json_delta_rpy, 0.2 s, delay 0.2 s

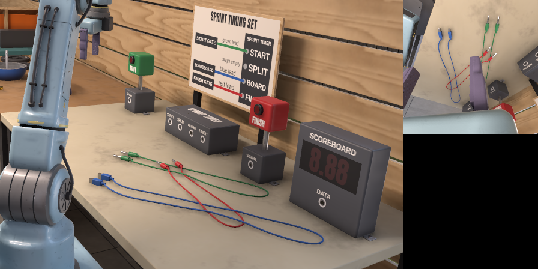R 357 401 325, -2 4 -100, 71 70 1, 72. Base. Camera -223 -891 552, 57 76 -30, 81 -58 8

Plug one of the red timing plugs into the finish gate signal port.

{"arm": {"position": {"x": 3.0, "y": -2.7, "z": -5.0}, "rotation": {"roll": -0.3, "pitch": -0.4, "yaw": 2.5}, "grip": 0.42}}
